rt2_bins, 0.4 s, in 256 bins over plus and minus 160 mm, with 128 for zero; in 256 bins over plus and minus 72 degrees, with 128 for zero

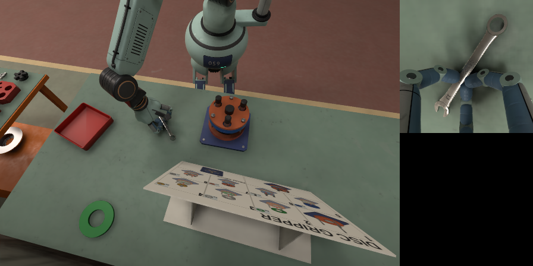R 442 -237 5, -10 25 -96, 50 -83 -27, 5, tips 0 -19 134, 6 3 132, -6 3 131. Base. Camera 817 -82 614, -48 -1 -88, 1 100 -2

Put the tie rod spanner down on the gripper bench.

0 128 128 127 128 128 128 212 128 118 132 145 138 133 111 138 134 128 128 128
